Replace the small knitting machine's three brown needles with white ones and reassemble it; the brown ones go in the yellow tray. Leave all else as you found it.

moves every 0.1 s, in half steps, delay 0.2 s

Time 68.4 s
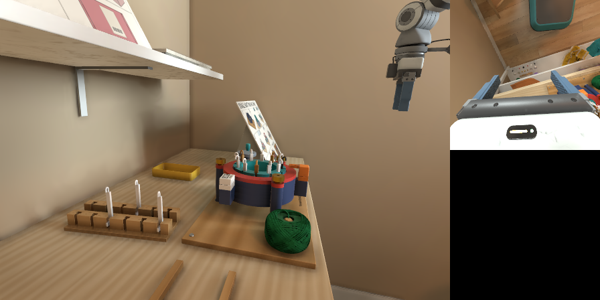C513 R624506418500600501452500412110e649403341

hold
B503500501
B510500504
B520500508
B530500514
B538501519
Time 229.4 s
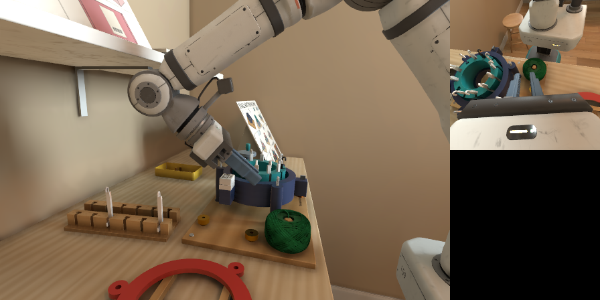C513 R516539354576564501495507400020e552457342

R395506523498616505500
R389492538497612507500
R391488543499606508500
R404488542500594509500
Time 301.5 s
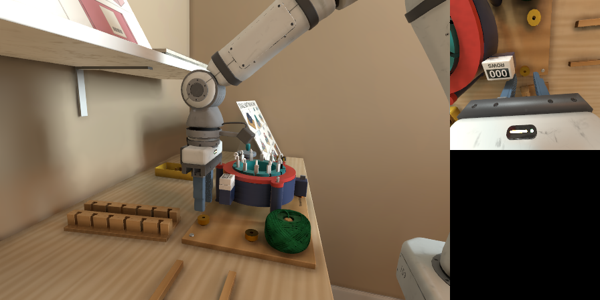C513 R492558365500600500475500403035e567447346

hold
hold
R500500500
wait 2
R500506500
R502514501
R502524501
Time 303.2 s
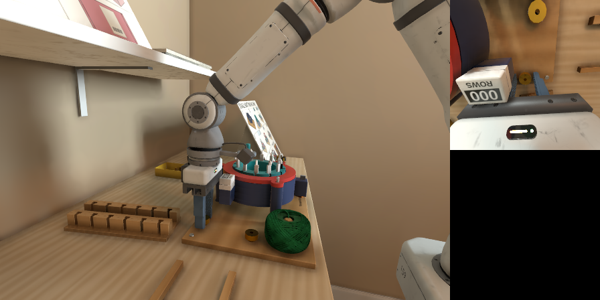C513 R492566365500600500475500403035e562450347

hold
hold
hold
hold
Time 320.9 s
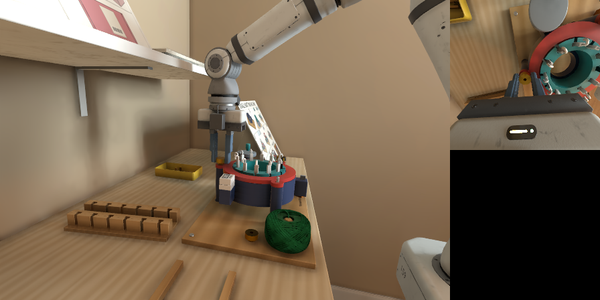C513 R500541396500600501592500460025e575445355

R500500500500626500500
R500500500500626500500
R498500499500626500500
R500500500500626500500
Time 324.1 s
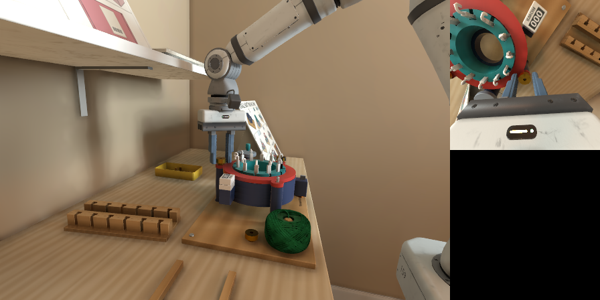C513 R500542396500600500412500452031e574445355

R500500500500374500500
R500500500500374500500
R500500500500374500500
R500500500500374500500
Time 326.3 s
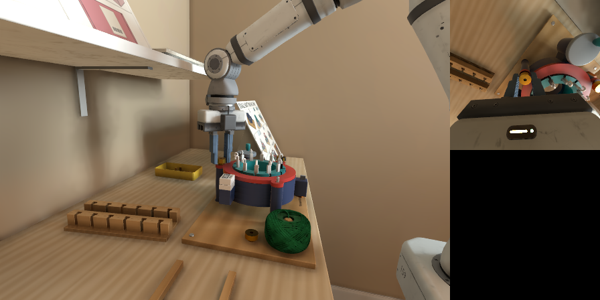C513 R500542396500600500589500545025e574445356

R501500498500624500500
R501500498500626500500
R498500499500626500500
R498500499500626500500
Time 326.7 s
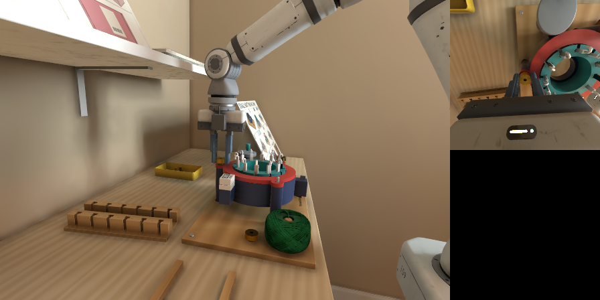C513 R500542396500600500595500470023e574445356

R498500499501626498500
R498500499501626498500
R498500499500626500500
R498500499500626500500
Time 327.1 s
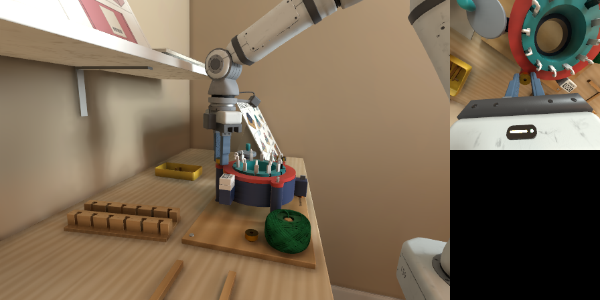C513 R500542396500600500536500407023e574445356

R497500501500624500500
R497500501500624500500
R499500502500626500500
R499500502501626498500
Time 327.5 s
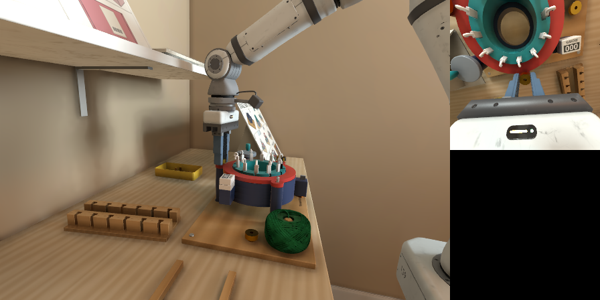C513 R500542396500600500450500413023e574445356

R499500502501626498500
R499500502501626498500
R499500502501626498500
R499500502501626498500
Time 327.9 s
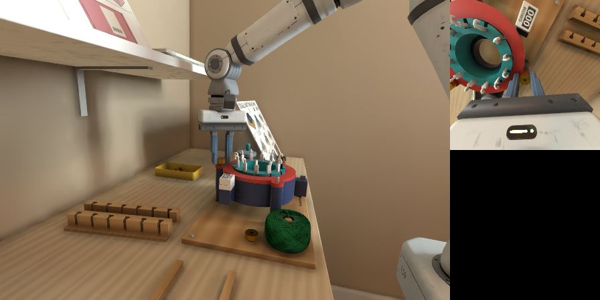C513 R500542395500600499401500485023e574445356

R501500503501626498500
R501500503500624500500
R502500501500624500500
R502500501501626498500
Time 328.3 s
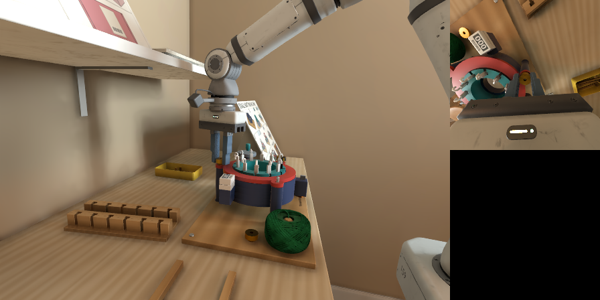C513 R500542395499600500427500568023e574445356

R502500501501618498510
R502500501500574500508
R502500501500518500500
R500500500500454500500
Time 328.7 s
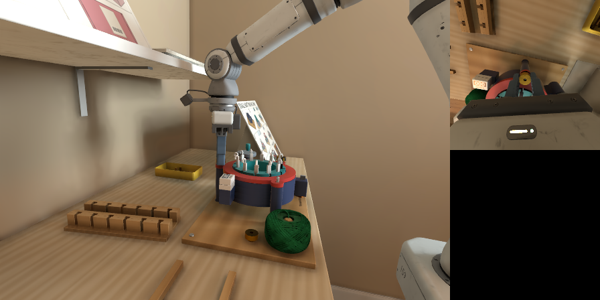C513 R500542396499600500505500600023e574445355

R500500500500406500500
R500500500500384500500
R500500500500382500500
R500500500500382500500
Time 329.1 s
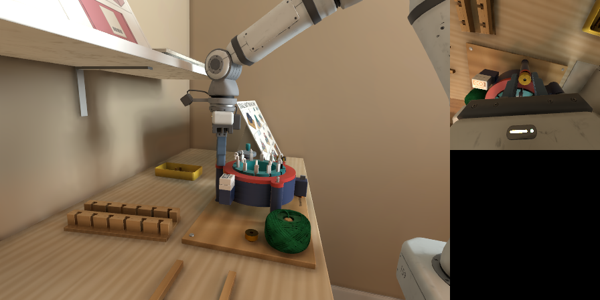C513 R500542396499600500484500599031e574445356

R501500498500380500500
R501498498500380500500
R500498500500382500500
R500500500500382500500
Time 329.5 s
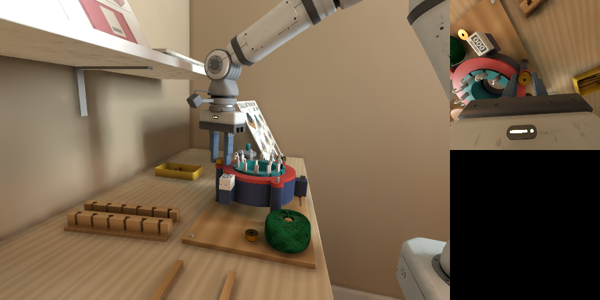C513 R500542396500600500415500553031e574445356

R502500501500380500500
R500500500500380500500
R500500500500382500500
R500500500500382500500
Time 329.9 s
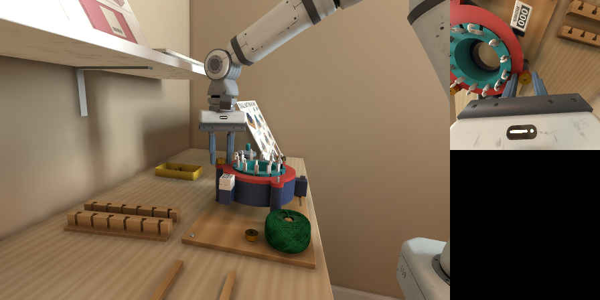C513 R500542396500600500404500471031e574445356

R500498500500380500500
R500498500500380500500
R500500500500382500500
R500500500500382500500
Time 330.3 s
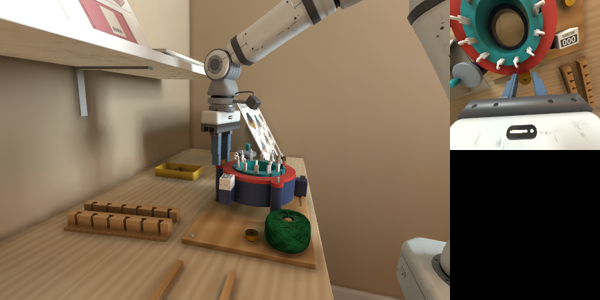C513 R500542396500600500458500409031e574445355

R500500500500380500500
R500500500500380500500
R500500500500382500500
R502500501500382500500
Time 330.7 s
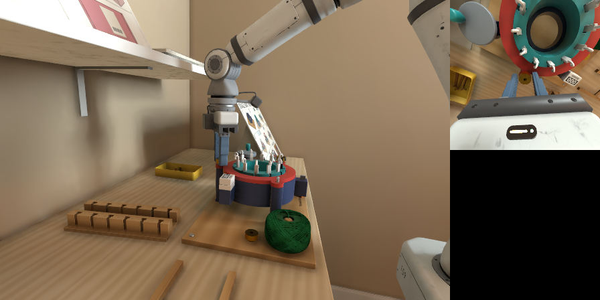C513 R500542396500600500541500409031e574445355

R502500501500388500500
R500498500500428500500
R500498500500472500500
hold
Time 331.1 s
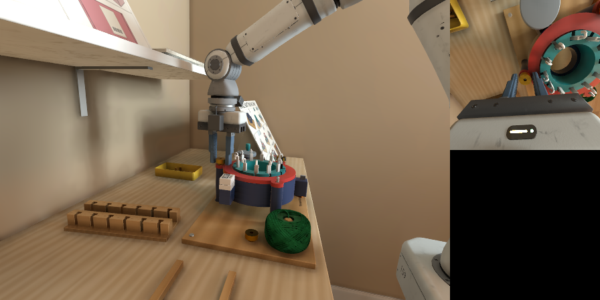C513 R500542396500600500595500469031e574445355

hold
R500500500500504500469
R500500500500512500500
R500500500500548500500
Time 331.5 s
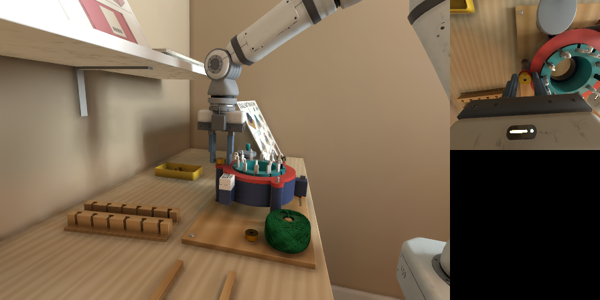C513 R500542396500600500598500481031e574445355

R500500500500588500500
R500500500500610500500
R500500500500614500500
R500500500500614500500
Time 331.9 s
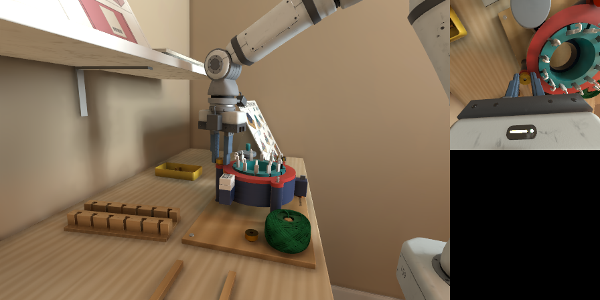C513 R500542396500600500581500442023e574445355

R500500500500614500500
R500500500500614500500
R500500500500614500500
R500500500500614500500
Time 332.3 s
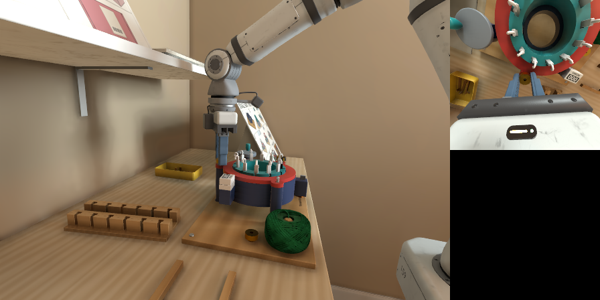C513 R500542396500600500514500401023e574445355

R500500500500614500500
R500500500500614500500
R500500500500614500500
R499500502500614500500
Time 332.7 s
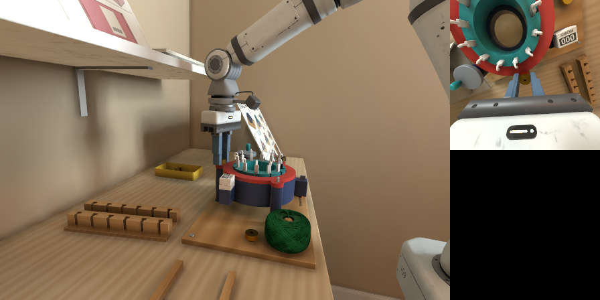C513 R500542396500600500437500422023e574445355

R499500502500608500500
R499500502500586500500
R499500502500564500500
R499500502500550500500
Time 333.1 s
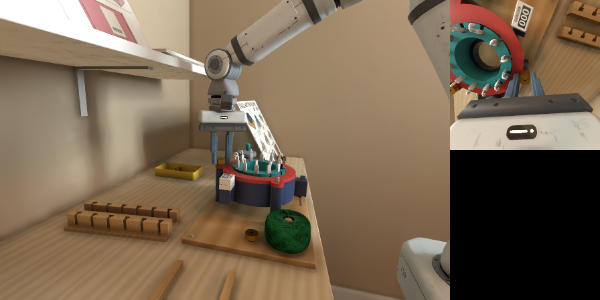C513 R500542396500600500401500488023e574445356

R499500502500546500500
R500500500500546500500
R500500500500546500500
R500500500500546500500
